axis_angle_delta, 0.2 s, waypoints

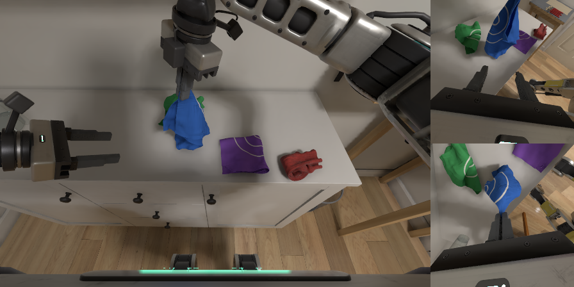R 431 71 1035, -1 27 -96, -73 -66 -18, 3. L 336 236 961, 44 -68 -58, -84 -54 0, 60. Base. Head 0 54. Camera 113 0 1285, 58 0 -81, 0 -100 0

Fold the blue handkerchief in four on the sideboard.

right position: 0.2 0.1 0.1; rotation: -0.16 0.67 -0.73 1.1; gripper: 0.0
left position: -0.1 0.0 -0.1; rotation: -0.46 -0.38 0.80 1.6
